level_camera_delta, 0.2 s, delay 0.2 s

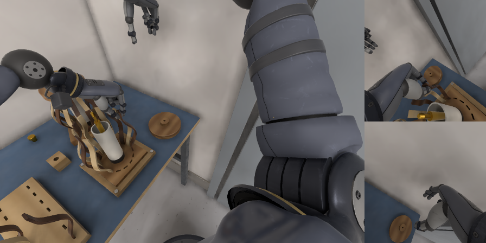R -124 186 553, 0 100 0, 53 0 85, 72, tips 15 3 125, 24 90 126, 7 90 125, -10 40 66, -21 39 59. L -193 343 348, 6 100 6, -76 9 -64, 0, tips 15 -40 124, 16 -54 126, 7 -45 63, -10 -43 56, -22 -42 51. Base. Camera 569, 0 73 68, 100 0 0

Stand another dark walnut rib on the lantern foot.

R500500500t500500500i500500500m500500500r500500500l500500499 L498510500500500500501t504481493i504519492m500500500r500500500l500500500 B500500500
